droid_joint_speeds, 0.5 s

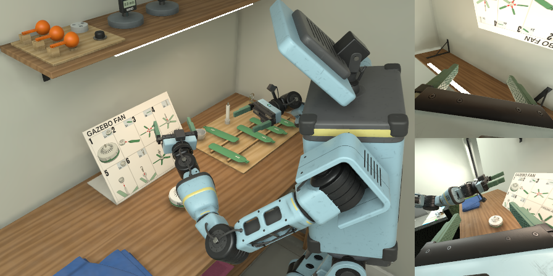R joints -10 24 20 143 -94 55 -40, 338 -210 290, 65 76 -10, 76 -65 0, 110. L joints 55 15 -56 87 -29 2 70, 575 -84 309, 56 -80 21, 81 58 5, 110. Torso joints 505. Base. Camera 81 1058 1098, 25 -79 -57, -95 -31 0

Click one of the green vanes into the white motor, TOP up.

[0.00, 0.00, 0.00, 0.00, 0.00, 0.00, 0.00, 0.00, 0.41, 0.06, -0.43, -0.09, -1.05, 0.63, -0.56, 0.00, 0.000, 0.000, 0.000, 0.000]
